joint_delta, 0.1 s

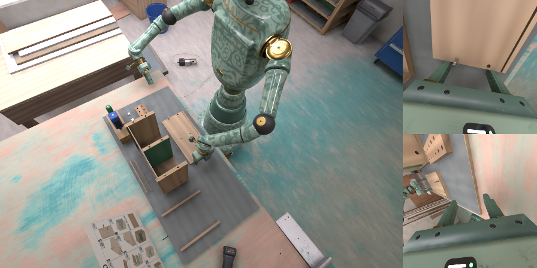R joints 44 43 -57 57 139 -83 12, 475 -271 69, 0 74 -67, 0 -67 -74, 60. L joints 68 45 -101 75 95 -67 -34, 472 327 26, 1 1 -100, -100 -1 -1, 80. Torso joints 423. Base. Camera 749 654 1183, -28 -36 -89, -83 55 4

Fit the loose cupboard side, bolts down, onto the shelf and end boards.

R500499500499500499499500 L503464497515488486559500 B500500500
